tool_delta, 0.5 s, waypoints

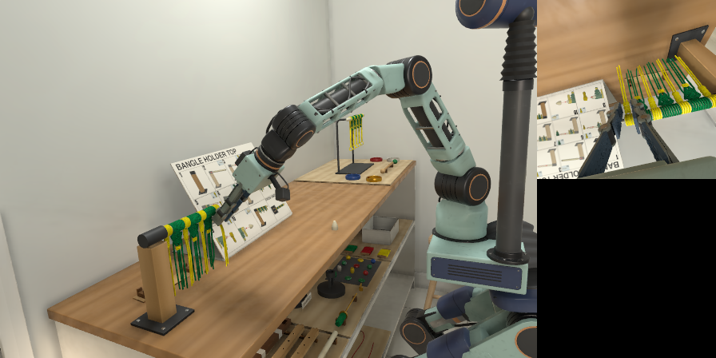R -125 263 862, -61 71 34, -49 0 -87, 20. Base. Camera 423, -2 21 98, 100 8 0

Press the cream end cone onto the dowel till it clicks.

R506449464501504504500 B500500500
